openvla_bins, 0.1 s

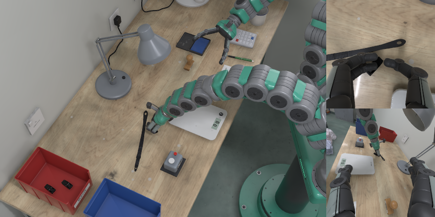R 191 -247 1713, -66 74 -7, -75 -66 2, 126, tips 0 -75 146, 12 74 147, -12 74 147. L -51 63 1762, -46 35 82, 36 -77 53, 12, tips 0 15 130, 12 -14 131, -12 -14 131. Camera 1502, -1 -57 -82

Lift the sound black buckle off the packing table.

128 128 128 128 128 128 255 128 128 128 128 128 128 128 128 128 128 128 129 128 128 128 23 128 128 128 128 128 128 128 128 128
